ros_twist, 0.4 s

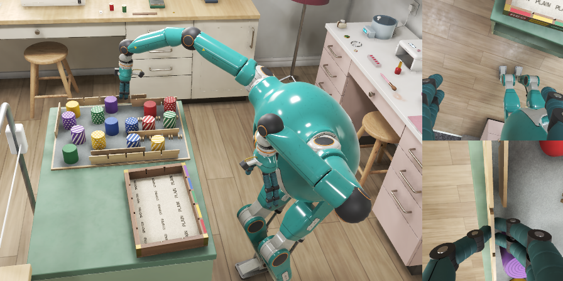R 499 -649 59, 15 3 -99, 25 97 7, 0, tips 0 -8 144, 12 7 146, -12 7 146. L 330 251 247, -1 -1 -100, 0 -100 1, 126, tips 0 75 145, 12 -74 147, -12 -74 147. Base. Camera 953 1077 1242, -37 -69 -63, -90 43 6

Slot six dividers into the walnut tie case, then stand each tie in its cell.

right_twist: {linear: {x: -0.027, y: 0.020, z: 0.146}, angular: {x: 0.00, y: 0.00, z: 0.02}}
right_gripper: {position: 0.000}
right_thumb: {thumb_x: 0.000, thumb_y: 0.000, thumb_z: 0.000}
right_index: {index_x: 0.000, index_y: 0.000, index_z: 0.000}
right_middle: {middle_x: 0.000, middle_y: 0.000, middle_z: 0.000}
left_twist: {linear: {x: 0.000, y: 0.000, z: 0.000}, angular: {x: 0.00, y: 0.00, z: 0.00}}
left_gripper: {position: 0.126}
left_thumb: {thumb_x: 0.000, thumb_y: 0.000, thumb_z: 0.000}
left_index: {index_x: 0.000, index_y: 0.000, index_z: 0.000}
left_middle: {middle_x: 0.000, middle_y: 0.000, middle_z: 0.000}
cmd_vel: {linear: {x: 0.000, y: 0.000}, angular: {z: 0.000}}
